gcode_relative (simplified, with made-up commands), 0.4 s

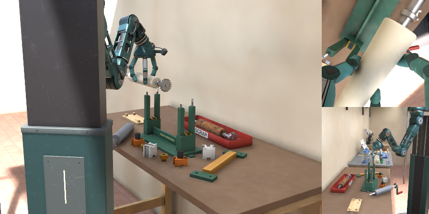R 483 -141 281, 0 0 -100, -64 77 0, 64, tips 0 -35 159, 38 22 153, -37 22 152. Base. Camera -1206 -358 574, 97 8 -24, 9 -100 1

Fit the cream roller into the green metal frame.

G91 G1 X0.0 Y0.0 Z0.0 A0.0 B0.0 C0.0 S49.3
M100 (base) -30.3 -0.3 1.2
